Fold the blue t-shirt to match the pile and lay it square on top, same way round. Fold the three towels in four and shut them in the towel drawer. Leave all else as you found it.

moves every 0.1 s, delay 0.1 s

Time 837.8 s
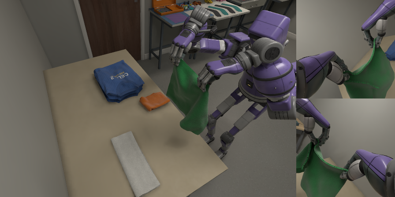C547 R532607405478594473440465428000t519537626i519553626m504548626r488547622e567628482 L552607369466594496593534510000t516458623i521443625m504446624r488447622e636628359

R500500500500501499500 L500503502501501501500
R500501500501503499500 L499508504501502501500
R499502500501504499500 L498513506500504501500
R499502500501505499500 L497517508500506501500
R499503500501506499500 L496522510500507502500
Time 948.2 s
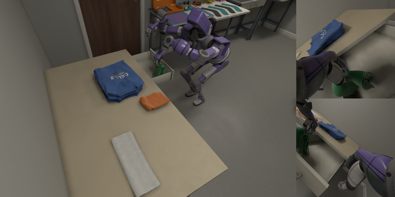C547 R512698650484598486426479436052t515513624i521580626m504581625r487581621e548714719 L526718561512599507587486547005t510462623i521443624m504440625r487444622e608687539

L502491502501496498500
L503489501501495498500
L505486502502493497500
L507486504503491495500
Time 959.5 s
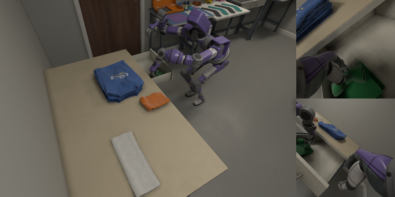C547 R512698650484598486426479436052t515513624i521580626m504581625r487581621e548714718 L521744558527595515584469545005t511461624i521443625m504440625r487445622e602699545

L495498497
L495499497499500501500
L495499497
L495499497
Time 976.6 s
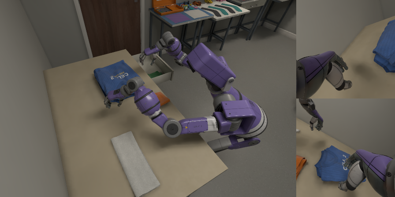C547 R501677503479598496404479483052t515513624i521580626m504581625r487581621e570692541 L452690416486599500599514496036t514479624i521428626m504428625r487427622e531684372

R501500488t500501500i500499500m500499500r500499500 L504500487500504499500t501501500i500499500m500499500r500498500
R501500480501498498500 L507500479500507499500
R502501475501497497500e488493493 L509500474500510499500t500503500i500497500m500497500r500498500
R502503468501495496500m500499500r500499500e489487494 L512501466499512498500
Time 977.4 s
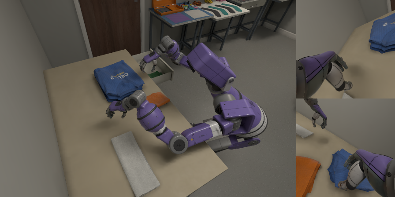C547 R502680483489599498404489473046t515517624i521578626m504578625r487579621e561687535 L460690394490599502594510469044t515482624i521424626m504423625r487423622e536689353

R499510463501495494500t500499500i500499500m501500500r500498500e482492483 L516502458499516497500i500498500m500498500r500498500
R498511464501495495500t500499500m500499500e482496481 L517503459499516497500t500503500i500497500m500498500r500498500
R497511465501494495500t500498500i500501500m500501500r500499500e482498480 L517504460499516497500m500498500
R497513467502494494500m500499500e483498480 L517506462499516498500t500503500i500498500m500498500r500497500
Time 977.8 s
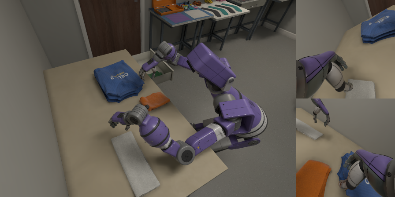C547 R502684468497600499406497465044t515517624i521576626m504577625r487577621e554684529 L467691377494600503585507448049t515486624i521421626m504421625r487421622e542690341

R496515467503495494500i500499500m500501500r500499500e484493480 L517506462499517498500i500498500m500498500
R494518468503496494500t500505500i500497500m500499500e485494479 L518510462499517498500t500502500m500498500r500498500
R493520469503496493500t500501500i500499500m500498500r500499500e486499479 L517514465498516498500t500502500i500498500m500498500r500498500
R493524470503496493500t500506500i500497500 L517519465498516498500i500498500m500498500
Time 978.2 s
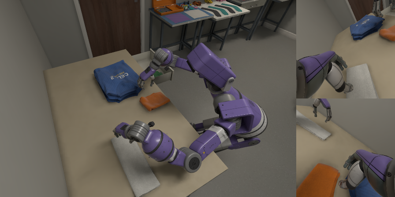C547 R501689456505600503409506460043t515518624i521575625m504577625r487576621e547682520 L473694364496600503573505431054t515488624i521419626m504419625r487418622e548691333

R493525472503496493500t500499500i500501500 L516520467499516498500t500502500i500498500m500498500r500498500
R493525476502497494500i500501500 L515518471499514498500
R493522479502497495500 L513517476498512498500i499499500m500498500
R495517485502498497500 L509513482499509499500
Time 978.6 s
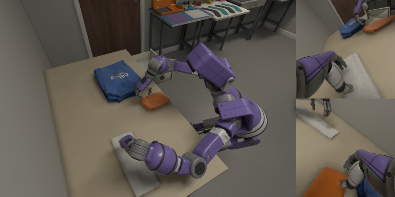C547 R498700443516598508413518455040t515520624i521575625m504575625r487576621e542684510 L481702349499600501554501416058t514490624i521417626m504417625r487416622e553693327

R496512490501499498500 L506509488499506499500t501501500i500499500
R498506495 L503505494499503500500
hold
R500500500 L500500499500500500500
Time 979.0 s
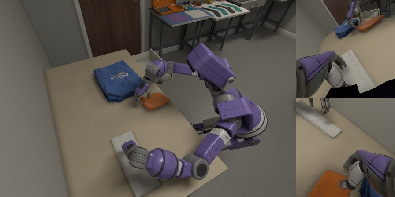C547 R496705440518598510414521454041t515519624i521575625m504575625r487576621e540686506 L483706345500600500547500412060t515491624i521416626m504415625r487416622e555693326

hold
L500500500
R500500500 L500501501
R500504500 L500504501
R499508499 L500508500
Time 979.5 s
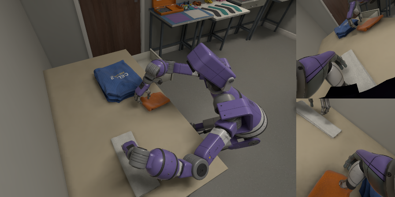C547 R496705440518598510414521454041t515519624i521575625m504575625r487576621e540686506 L483706344500600500548500412060t515491624i521416626m504415625r487416622e555693326

R498514499 L500512500
R498518499 L501516501
R498521499 L501518502
R498520499500499500500 L501517502
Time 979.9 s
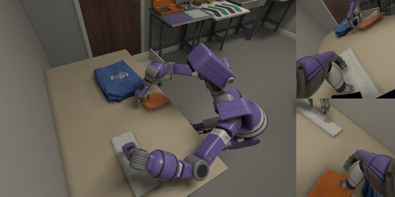C547 R496710440518598510414521454041t515519624i521575625m504575625r487576621e540689506 L483710345500600500548500412060t515491624i521416626m504415625r487416622e556696325

R498517499 L500514501
R499512499 L500511501500500499500
L500506500
R500502500
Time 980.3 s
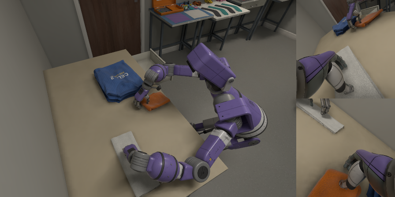C547 R495717439518598510414521453041t515519624i521575625m504575625r487576621e541693506 L483716345500600500548500412060t515491624i521416626m504415625r487416622e558699325

L500500500
Rt500500501
R500501500
L500501500
R500502500 L500503500
Rt500499500 L500503500
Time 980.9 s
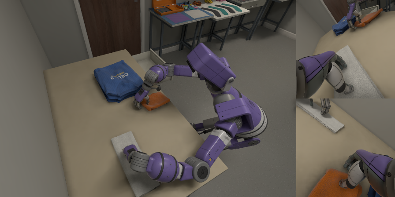C547 R495717439518598510414521453040t515519625i521575625m504575625r487576621e541693506 L483717345501600500548500412060t515491624i521416626m504415625r487416622e558699325

R500502500 L500503500
R500502500 L500503500
L500503500
R501502501 L500503500
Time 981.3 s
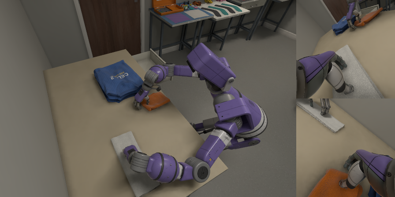C547 R495718439518598510414521453041t515519625i521575625m504575625r487576621e541694506 L483718345501600500548500412060t515491624i521416626m504415625r487416622e558700325

Rt500501500i500498500m500498500r500498500 L500504500t500498500i500501500m500502500r501501500
Rt500505499m500499500r500494500 Lt500492500i500503500r501505500
R500502500t500501500m500499500r500499500 Lt500485499i500507500m500504500r500505500
L500503500t501482498i500510499m500506499r500504500
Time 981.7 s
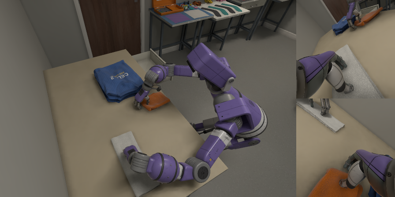C547 R495718439518598510414521453037t515521624i521573625m504574625r487572621e542694507 L483719345500600500548500412055t515487624i521417626m504416625r488419622e558700325

R500502500t500499500 Lt501489498r500504500
R500502500 Lt500496500m500505500r500506500
L500503500t500501501i500503500m500504501r500507500
R500502500 Lt499502501
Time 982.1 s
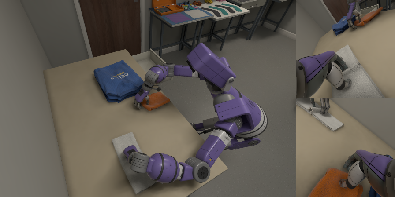C547 R495718439518598510414521453038t515520624i521573625m504574625r487574621e542694507 L483719345500600500548500412035t516474623i521425625m504423624r488425622e558700325

R501503500 L500504499m500502500r500504500
Rt500499500 Lm500502500r500503500
Rt500499500m500501500r500498500 Lt500502500
Rt501504500i500497500m500499500r500494500 Lt500504501i500499501m500499501r500499500
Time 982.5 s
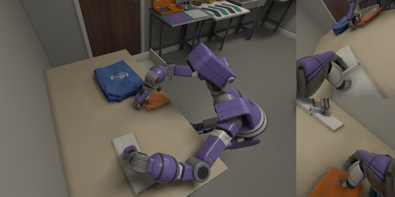C547 R496719439518598510414521453037t515521624i521573625m504574625r487574621e542694507 L483719346500600500548500412034t516475624i521426625m504425625r488429622e558700325

Rt500500501i500499500r500499500 Lt499509501i500496501m500496501r500493500
Rt501506500i500497500m500498500r500496500 Lt499511501i500493501m500494501r500489500
R500503500t500499500i500501500m500499500r500503500 Lt500510500i500493500m500493500
Rr500502500 Lt500509500i500494499m500494500
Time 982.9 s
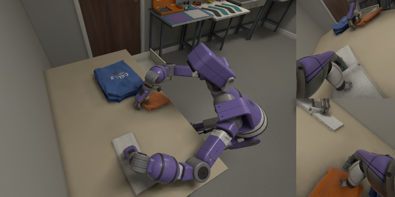C547 R496719439518598510414521453034t515522624i521571625m504572625r487570622e542694507 L483719345500600500548500412045t515483624i521423626m504422625r488421622e558700325

L500503500t500507500i500495499m501495500
Rt501499500 Li500496500
Rm500501500r500499500 L500504500t501500500i500499500r500502500
R501503501t501505500i500497500m500499500r500494500 Lt501490499i500505500m500502500r500506500
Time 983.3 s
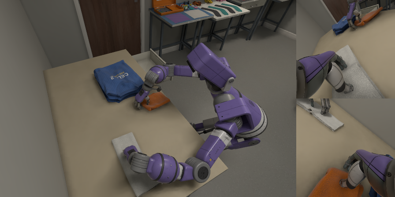C547 R496719439518598510414521453036t515521624i521572625m504572625r487573622e542694507 L483719345500600500548500412056t515489624i521418625m504418625r488418622e558700325

Rt500501500i500499500r500499500 L500503500t501482498i500510500m500505500
Rt501506500i500496500m500498500r500496500 Lt502476496i499513499m500506499
R500502500t500501500i500499500r500502500 L500504500t501481496i499512498m500507499r500503500
Rt500505500i500497500r500496500 Lt500492499i500507499m500505500r500505500
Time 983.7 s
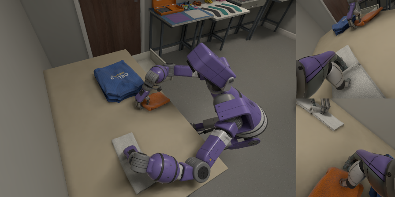C547 R496719440518598510414521453032t515523624i521569625m504571625r487569622e542694507 L483719345500600500548500412029t516470622i521428625m504424624r488424622e558700325

R500503500t500500501i500501500r500502500 Lt500501501i500503500r500506500
Lt500505502m500502501r500506500
R500503500t500501500i500501500m500499500r500502500 Lt500505502
Lt499506502i500499501m500500501r500501500
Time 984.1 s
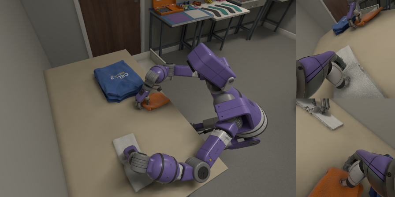C547 R496719440518598510414521453031t515524625i521569625m504570625r487570622e542694507 L483719345500600500548500412023t516468622i521431624m504428624r488430622e558700325

R501503501 Lt499510502i500495501m500497501r500496500
Lt499512501i501493501m500496501r500493499
Rt501501500 Lt500512501i501493501m500496501
Lt500510501i500494501m500496501r500496500
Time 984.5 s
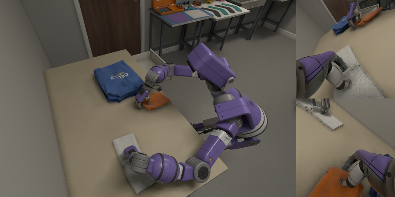C547 R496719440518598510414521453030t515525624i521569625m504570625r487570622e542694508 L483719345500600500548500412035t515477624i521427625m504427625r488426621e558700325

Lt500508501i500495501m499496501
Li500495500
Rt501501500i500498500m500498500r500498500 Lt500503500i500498500m500498501r500502500
Rt501504499i500497499m500499500r500494500 Lt500501500m500499501r500502500
Rt500501500i500499500m500499500r500499500 Lt501494499i500503500m500501500r500505500
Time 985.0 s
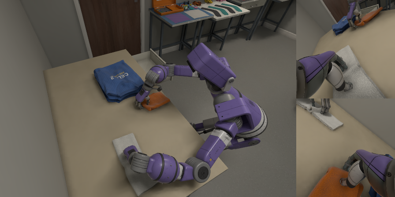C547 R496719440518598510414521453030t515525624i521569625m504570625r487570622e542694508 L483719345500600500548500412045t515484625i521424625m504424625r488423622e558700325

R500502500t501506499i500497500m500499500r500496500 Lt501485498i500508499m500503499r500505500
R500503500t501514497i499493499m500497499 Lt502477496i500512498m500505499
Rt502521494i499489497m500495498 Lt501481496i500511498m500506499r500503500
Rm500495499r500498500 Lt501491498i500506499r500503500
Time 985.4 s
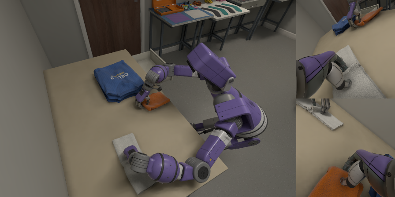C547 R497719440518598510414521453023t515528623i521564625m504567625r487565622e542694508 L483719345500600500548500412027t516471623i521430625m504427624r488429622e558700325

Rt501510498i500496499r500497500 Lt500501500i500501500m500501500r500501500
R500503500t501504500i500499500 Lt499511503i500496501m500498501r500498500
Rt500501500m500499500r500497500 Lt499515503i500493501m500497501r500496500
Rt500499501i500500501r500497500 L500504500t499514503m500497502r500496500
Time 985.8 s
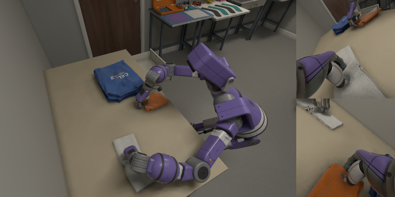C547 R497719440518598510414520453010t515537622i521560624m504563624r487562622e542695508 L483719345500600500548500412019t516466622i521434624m504430624r488430622e558700325

Rt500498501i500501501m500500501 Lt499512502i500493502m500496502r500497500
Rt500497501 Lt499507501i500496501m500498501r499500500
Rt500496501i500501500r500501500 Lt500506501i500497501m500499501r500501500
R501503501t500494502i500502500r500503500 L500504500t500500501i500501500m500501501r500503500
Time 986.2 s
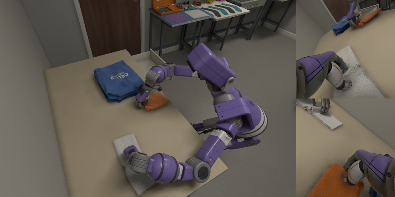C547 R497719440518598510414520453011t515536622i521561625m504564625r487560622e542695508 L483719345500600500548500412035t515479624i521428625m504429625r487427622e558700325

Rt500494502i500503500m500501500r500505500 Lt501492499i500504500m500501500r500506500
Rt500493502 Lt501482496i500509498m500504499r500506500
Rt500493502 Lt502478494i500511497m500506498r500505500
Rt500495501i500499500m500499500r500500499 Lt502483495i500509498r500503500
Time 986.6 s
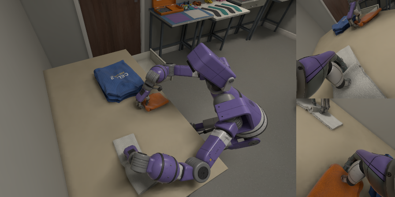C547 R497719440518598510414520453015t515534623i521564625m504565625r487564622e542695508 L483719345500600500548500412020t515468623i521434624m504432624r487433622e558700325

R501503501t500502500i500498500r500495500 Lt501492498m500503500r500503500
Rt501510498i500494499m500497499 Lt500500501i500502500r500503500
Rt501515495i500491497m500495498 L500503499t500503501i500501500m500501501r500503500
R501503500t501515495i500492497m500495498r500498499 Lt499503501
